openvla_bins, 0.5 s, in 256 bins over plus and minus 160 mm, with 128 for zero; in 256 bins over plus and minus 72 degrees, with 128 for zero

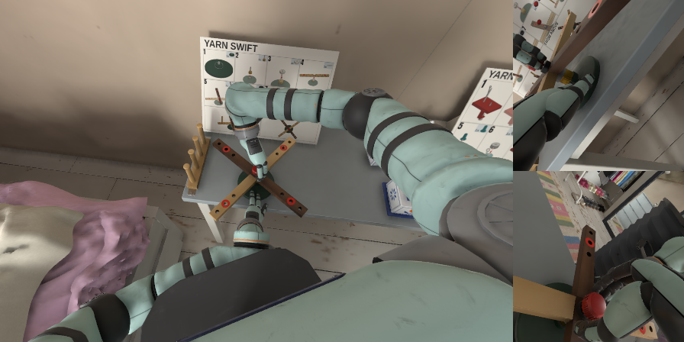R 2 -6 669, -4 50 87, 37 81 -45, 38, tips 13 14 104, 18 65 105, 3 65 105. L -18 153 685, -17 44 88, -12 88 -46, 25, tips 47 -87 63, 23 -121 81, 4 -129 85. Base. Camera 671, 4 -49 -87

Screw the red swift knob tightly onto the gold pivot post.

128 128 128 129 121 116 78 128 135 128 128 123 128 128 125 128 128 128 128 128 128 128 31 128 128 128 128 128 128 128 129 129 128 128 128
